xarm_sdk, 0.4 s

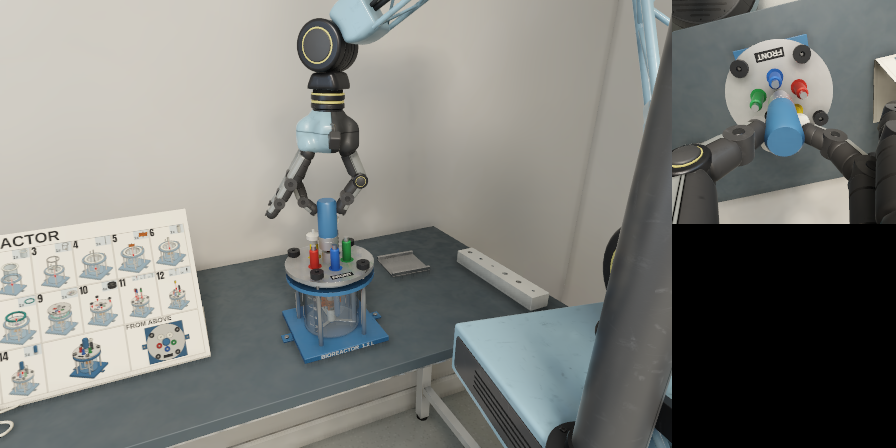R 459 365 283, 1 6 -100, 9 99 6, 30, tips 0 -28 175, 30 103 173, 0 26 177, -30 101 174. Base. Camera -278 473 535, 92 -15 -37, -18 -98 -4
arm.set_servo_cartesian([459.2, 365.4, 283.0, 176.8, 0.0, 175.0])
arm.set_gripper_position(169)
arm.move_thumb(0.0, -28.1, 174.7)
arm.move_index(30.3, 102.9, 173.5)
arm.move_middle(0.0, 25.5, 177.0)
arm.move_ring(-30.3, 101.1, 174.5)
base.move(0.0, 0.0, 0.0)

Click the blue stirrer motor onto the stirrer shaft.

arm.set_servo_cartesian([459.5, 364.8, 264.6, 176.8, 0.0, 175.0])
arm.set_gripper_position(86)
arm.move_thumb(0.0, 7.8, 157.2)
arm.move_index(30.3, 108.0, 170.0)
arm.move_middle(0.0, -26.7, 146.1)
arm.move_ring(-30.3, 107.4, 169.7)
base.move(0.1, 0.0, 0.0)
